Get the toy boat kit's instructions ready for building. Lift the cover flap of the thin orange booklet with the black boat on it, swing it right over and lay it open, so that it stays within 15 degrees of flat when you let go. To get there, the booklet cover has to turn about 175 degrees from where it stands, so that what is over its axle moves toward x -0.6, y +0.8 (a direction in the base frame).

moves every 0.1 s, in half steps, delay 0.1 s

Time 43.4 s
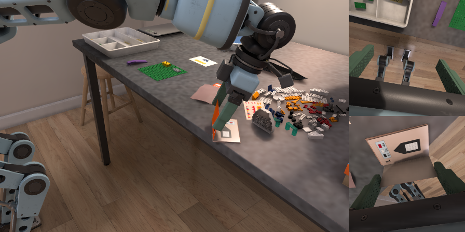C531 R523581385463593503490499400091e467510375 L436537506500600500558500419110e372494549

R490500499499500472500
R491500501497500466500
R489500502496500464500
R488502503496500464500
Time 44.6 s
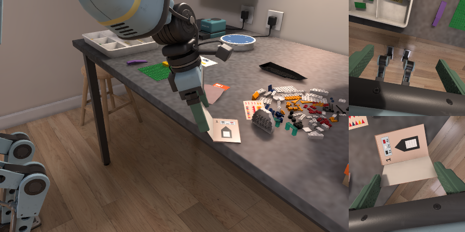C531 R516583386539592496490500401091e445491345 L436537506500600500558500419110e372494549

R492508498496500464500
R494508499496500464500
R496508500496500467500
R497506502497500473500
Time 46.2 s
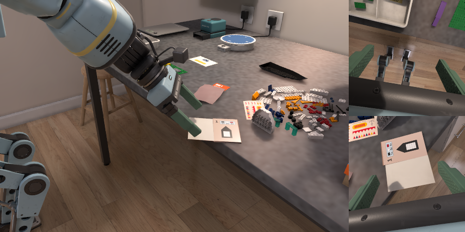C531 R513582386568573494491501400103e442497338 L436537506500600500558500419110e372494549

R472412504501500521500
R473410503502500522500
R475418502503500519500e448432519
R481434503504500517500e457470496
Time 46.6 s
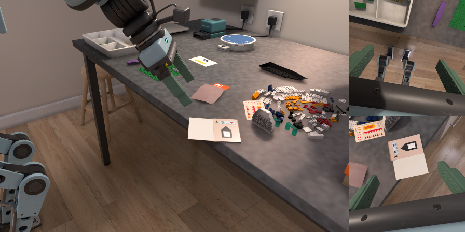C531 R507563387557582495490500400103e433474346 L436537506500600500558500419110e372494549

R484454501501500513500e471494485
R491476501500500507500
hold
hold
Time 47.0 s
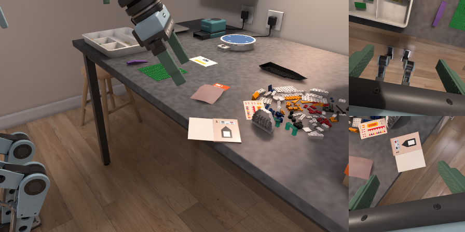C531 R504555387550586496490501400103e426470345 L436537506500600500558500419110e372494549

hold
hold
hold
hold
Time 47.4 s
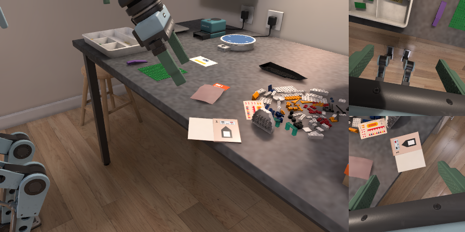C531 R504555387550586496490501400103e426470345 L436537506500600500558500419110e372494549

hold
hold
hold
hold
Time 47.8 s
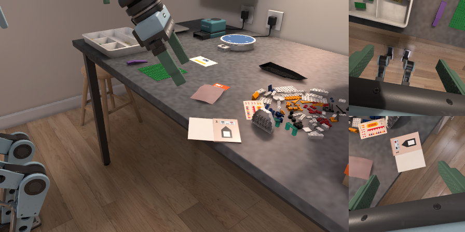C531 R504555387550586496490501400103e426470345 L436537506500600500558500419110e372494549

done
